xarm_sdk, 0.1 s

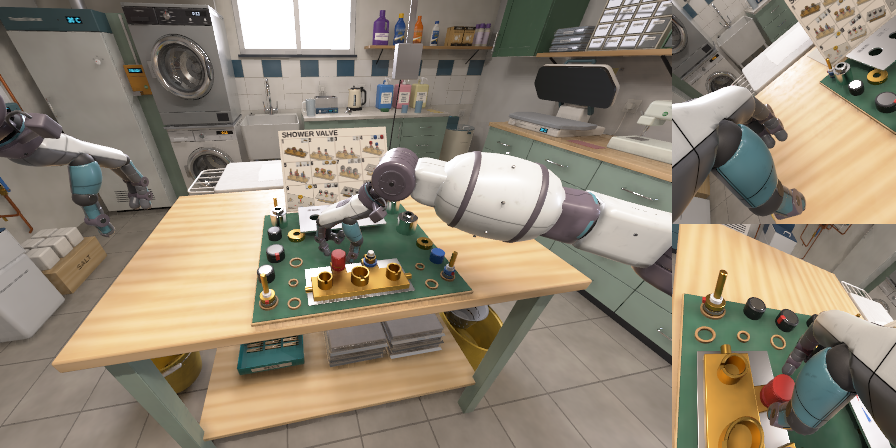R 715 -105 78, 0 -1 -100, 59 81 -1, 25, tips 21 26 153, 22 90 155, 9 54 92. L 721 318 236, 1 0 -100, -98 18 -1, 75, tips 21 -11 154, 30 -105 155, 6 -106 154. Base. Head -10 33. Camera 238 -16 482, 83 -14 -54, -17 -99 0
right.set_servo_cartesian([715.4, -104.5, 78.4, -179.4, 0.7, 143.9])
right.set_gripper_position(181)
right.move_thumb(21.1, 26.1, 152.9)
right.move_index(21.9, 89.9, 154.9)
right.move_middle(8.7, 53.9, 92.3)
left.set_servo_cartesian([721.4, 317.6, 236.3, -179.6, -0.2, -100.2])
left.set_gripper_position(532)
left.move_thumb(21.4, -10.7, 153.6)
left.move_index(29.8, -105.5, 154.9)
left.move_middle(5.9, -105.7, 154.5)
base.move(0.0, 0.0, 0.0)
head.move(-9.9, 33.0)

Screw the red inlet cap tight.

right.set_servo_cartesian([716.1, -104.5, 77.4, -179.6, -0.4, 162.9])
right.set_gripper_position(183)
right.move_thumb(21.3, 25.7, 153.0)
right.move_index(21.6, 89.7, 154.8)
right.move_middle(8.7, 54.0, 92.8)
left.set_servo_cartesian([721.5, 318.1, 236.0, -179.6, -0.2, -100.2])
left.set_gripper_position(536)
left.move_thumb(21.6, -10.3, 153.6)
left.move_index(29.7, -105.7, 154.9)
left.move_middle(6.0, -106.0, 154.5)
base.move(0.1, -0.1, 0.0)
head.move(-9.9, 33.2)
